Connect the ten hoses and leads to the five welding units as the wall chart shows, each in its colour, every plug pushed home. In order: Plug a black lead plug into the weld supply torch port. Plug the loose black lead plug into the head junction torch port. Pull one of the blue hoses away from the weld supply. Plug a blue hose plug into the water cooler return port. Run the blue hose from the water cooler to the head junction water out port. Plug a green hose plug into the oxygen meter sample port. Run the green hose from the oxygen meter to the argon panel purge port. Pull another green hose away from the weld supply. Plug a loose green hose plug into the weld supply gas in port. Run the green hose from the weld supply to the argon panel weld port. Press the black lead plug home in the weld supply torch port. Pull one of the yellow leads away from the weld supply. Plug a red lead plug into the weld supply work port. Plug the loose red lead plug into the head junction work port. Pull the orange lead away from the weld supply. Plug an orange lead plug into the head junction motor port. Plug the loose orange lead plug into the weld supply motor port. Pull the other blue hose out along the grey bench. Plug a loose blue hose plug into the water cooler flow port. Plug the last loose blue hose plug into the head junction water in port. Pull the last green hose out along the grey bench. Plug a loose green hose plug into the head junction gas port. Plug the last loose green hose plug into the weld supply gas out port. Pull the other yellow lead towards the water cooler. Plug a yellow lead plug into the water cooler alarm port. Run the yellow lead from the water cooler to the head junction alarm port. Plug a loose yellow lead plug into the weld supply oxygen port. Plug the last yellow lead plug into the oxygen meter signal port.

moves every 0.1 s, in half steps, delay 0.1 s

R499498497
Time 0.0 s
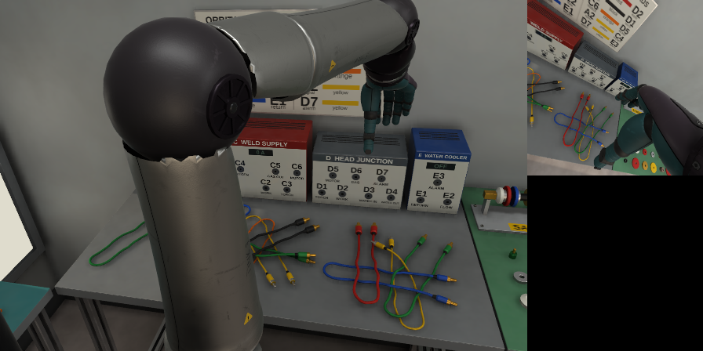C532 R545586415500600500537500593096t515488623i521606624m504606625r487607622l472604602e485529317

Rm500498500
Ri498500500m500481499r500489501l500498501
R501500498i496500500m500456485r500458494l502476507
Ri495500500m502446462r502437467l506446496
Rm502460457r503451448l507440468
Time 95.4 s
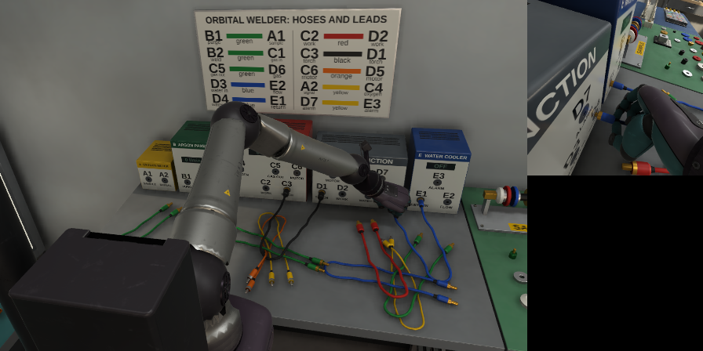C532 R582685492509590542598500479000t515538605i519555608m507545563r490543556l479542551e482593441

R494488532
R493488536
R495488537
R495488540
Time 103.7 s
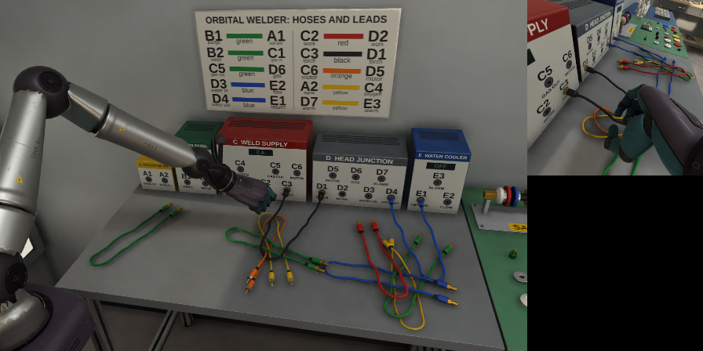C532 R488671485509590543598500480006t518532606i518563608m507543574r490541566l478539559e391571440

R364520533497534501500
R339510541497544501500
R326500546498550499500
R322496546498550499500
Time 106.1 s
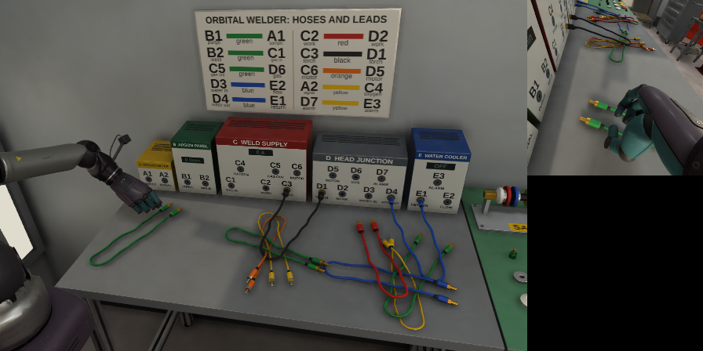C532 R410683504525591532579500438006t518532606i518563608m507543574r490541566l478539559e329611431

R521540519
R518548519500496500500
R513548513500496500500
R507544507
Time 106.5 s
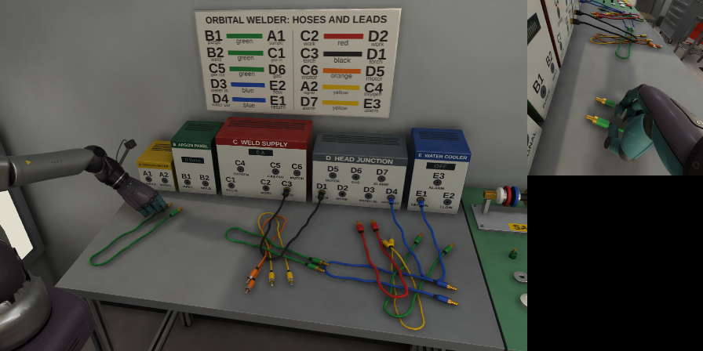C532 R413690507524591532580500440006t518532606i518563608m507543574r490541566l478539559e332614434

R503528502
hold
hold
R502502497t500504500i501495500
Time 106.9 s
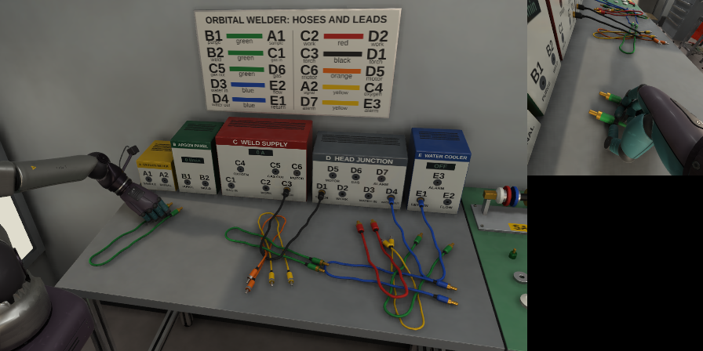C532 R413694508524591533581500441006t518532606i518563608m507543574r490541566l478539559e333618435

hold
Ri500495500
Rt499502500i500495500
Ri500495500
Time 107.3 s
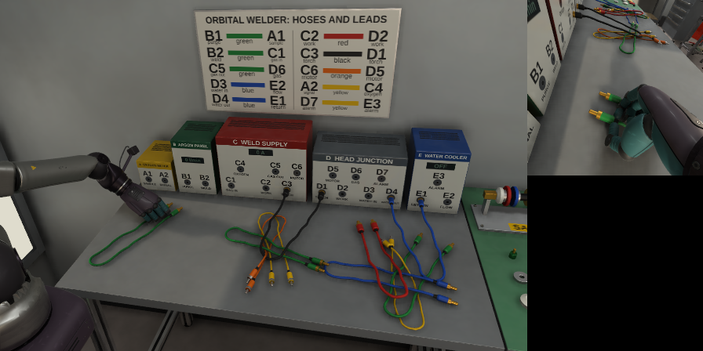C532 R414694508524591533581500441000t518535606i518557608m507543574r490541566l478539559e333618435

Rt499498500i500499500
Rt500501498i501498498m500500498r500500498l501500499
Rt500503498m500500497r500500497l501500497
Ri500498498m500500497e498510496
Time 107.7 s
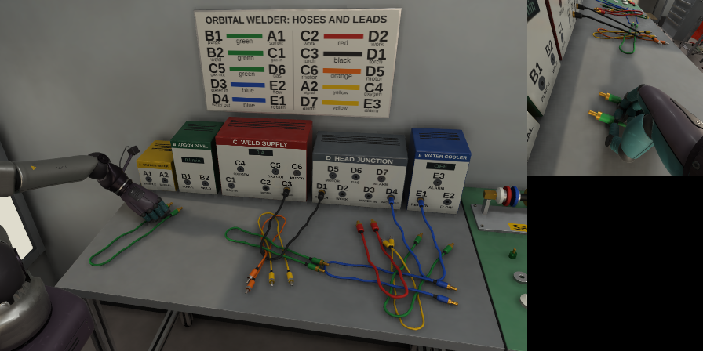C532 R414694508524591533581500441000t518534606i519556607m507543573r490541565l479539559e333618435

R501494498t500504499i500496499m500500497r500500497l501500497
R501486498m500500497r499500497
R501470498m500500497l500500498
R501458498t500502499i500498499m500500497r500500497l500500498
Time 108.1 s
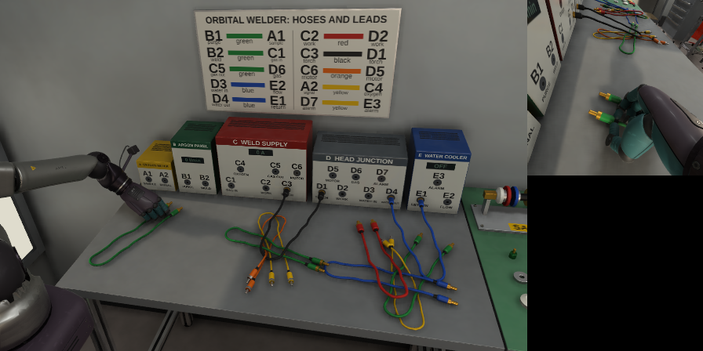C532 R414693508524591533581500441000t518535606i519556608m507544569r490540562l479539555e333618435

R499464497r500501498l500501499
hold
R501490498m500500501
hold
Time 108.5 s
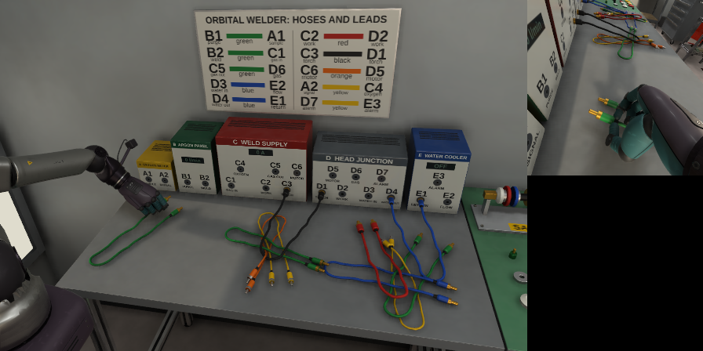C532 R413689508524591533581500441000t518535606i519556608m507544567r490541560l479540554e332615434

hold
hold
R494476498501494498500
R483454501503486499500
R458434509503472499500t501503499i501497499m500501499
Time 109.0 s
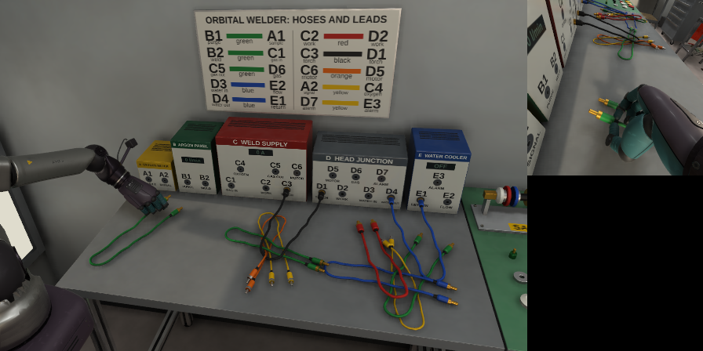C532 R413688508524591533581500441000t518535606i519556608m507543568r490541560l479540554e332614434

R434434517503460499500
R415462531504452498500
R413500546504450498500
R436538561504456498500
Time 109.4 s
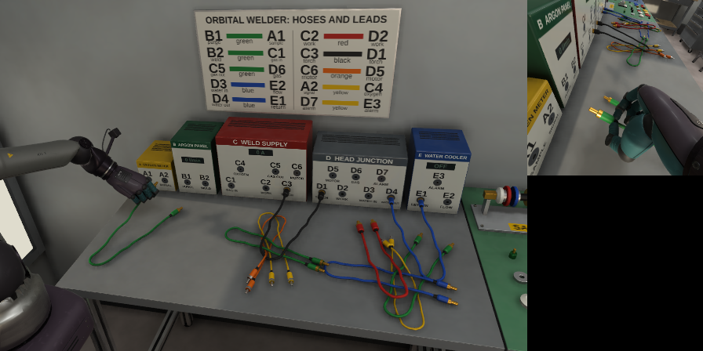C532 R404678511518591538591500458000t518535606i519555608m507544567r490541560l479540554e326607428

R466558571503466499500
R491554568500478500500t500504498i500496498m500500499r500501499
R504536560t500505498l500501499
R506518538i501495498m500500498r500501498
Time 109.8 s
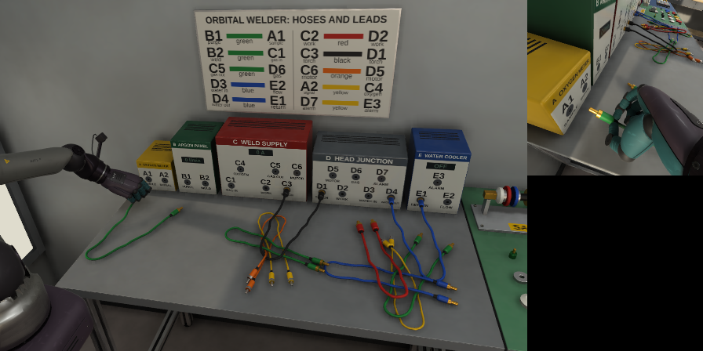C532 R396685522510590542597500477000t518535606i519555608m507544566r490541559l479540554e326611429

R504506519t500503499i501497499
hold
Rt499504498i500496498m500500501
R501498498502500501500r500500501
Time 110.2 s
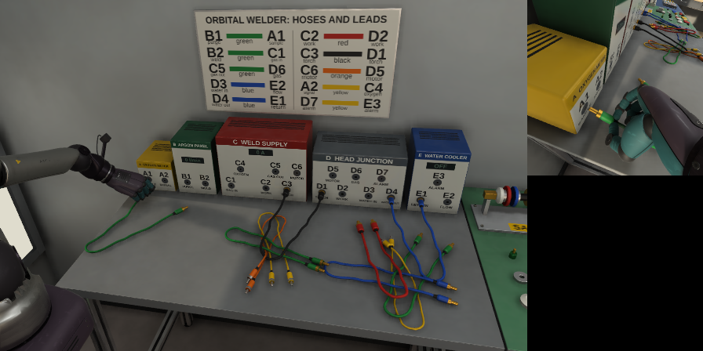C532 R396688527509590542598500479000t518535607i519555608m507544565r490542558l478541553e330613432

hold
hold
R499496502
R498496503
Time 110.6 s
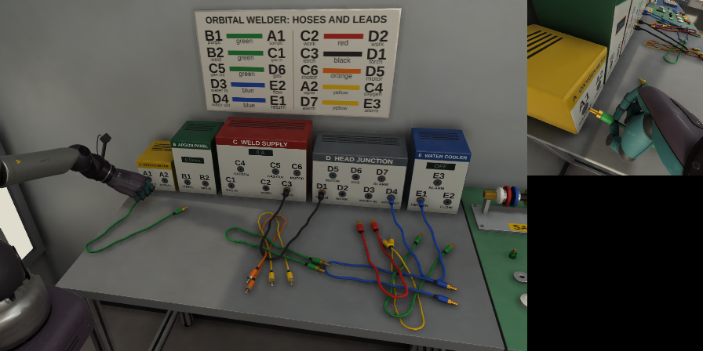C532 R396688527509590543598500479000t517535606i519555608m507544566r490542559l478541553e330613432

R498496503
hold
hold
hold
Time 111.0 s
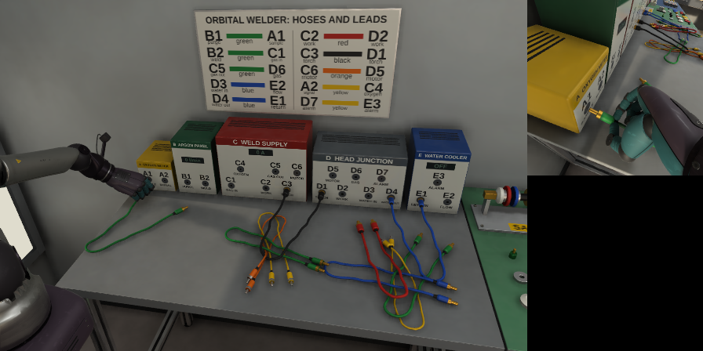C532 R396688528509590543598500479000t517536606i519555608m507544566r490542559l478541553e330613432

R503498499
hold
R505500503
R504498508
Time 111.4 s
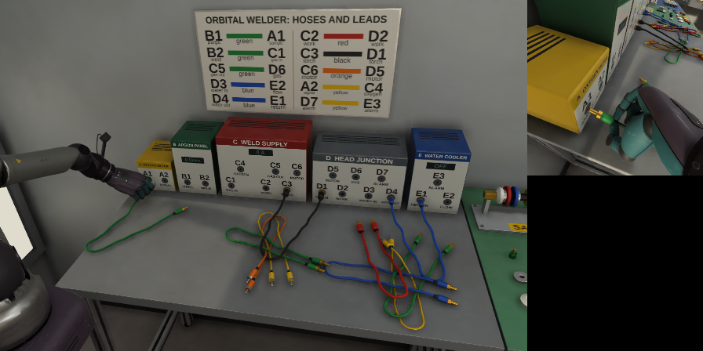C532 R396688528509590543598500479000t517536606i519555608m507544566r490542559l478541553e330613432

R503492509
R503482509
R503480509
R505480515t501504498
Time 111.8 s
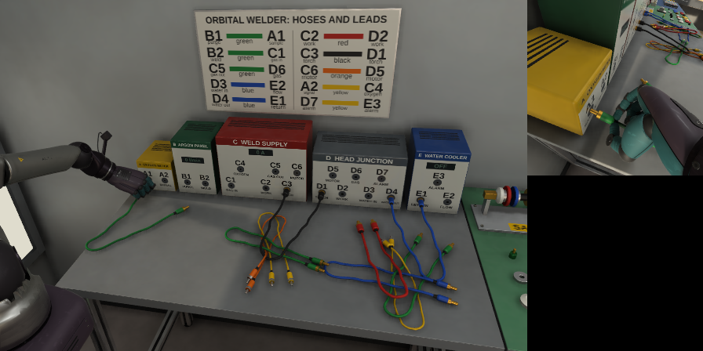C532 R396687529509590542598500479000t517536606i519555609m507544566r490542559l478541553e331613433

Rt501505498i501495497r500500499
Ri501494496m500500499l500500499
Rt502507497i502493496m500500498r499501498
R501496503i502492496
